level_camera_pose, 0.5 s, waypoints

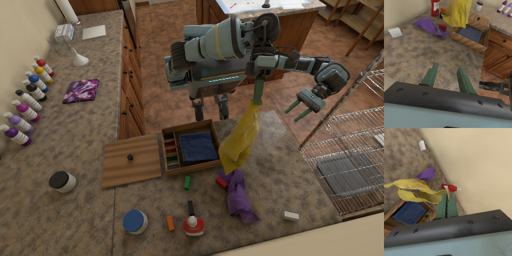R 179 426 394, -13 68 -72, -10 -74 -67, 2. L 421 671 526, -72 57 -39, -48 -1 88, 45. Base. Camera 1763, -4 82 57, 100 5 0
R545607348487568428490426433002 L605668381428557461452499588045 B500500500

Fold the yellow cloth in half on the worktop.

R543606347480558421502420440000
